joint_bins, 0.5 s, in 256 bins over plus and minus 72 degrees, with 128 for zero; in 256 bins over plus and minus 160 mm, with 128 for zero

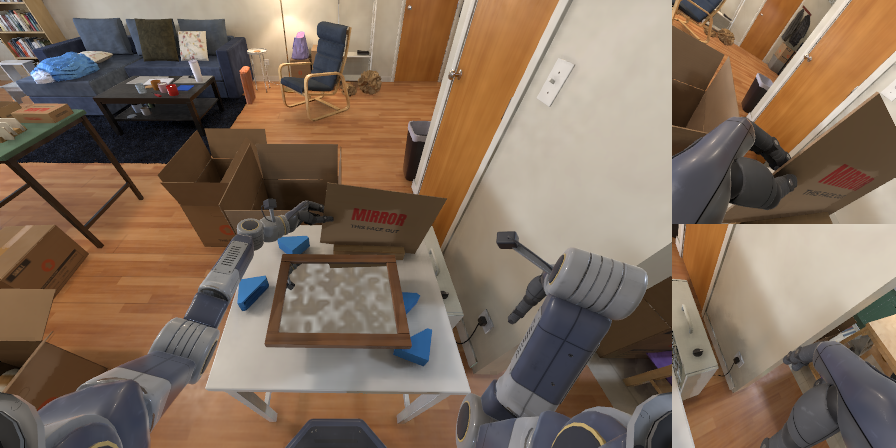R joints 32 19 -5 131 -16 -115 16, 353 -389 237, 0 0 -100, 59 -81 0, 96, tips 15 -12 123, 23 106 124, 6 106 125, -10 40 67, -22 39 60. L joints 15 42 -32 43 103 -47 -10, 666 20 169, -4 -97 -25, -100 4 0, 0, tips 16 -41 124, 21 -53 125, 8 -53 125, -10 -41 57, -22 -42 52. Torso joints 605. Base. Head 0 46. Camera 115 0 708, 70 0 -72, 0 -100 0

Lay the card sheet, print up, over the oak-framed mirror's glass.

127 128 129 128 128 128 127 255 128 128 128 128 128 128 128 128 128 128 128 128 128 128 128 127 152 97 162 64 132 213 0 128 127 128 128 128 128 128 128 128 127 127 127 128 128 128 128 128 128 128 128 128
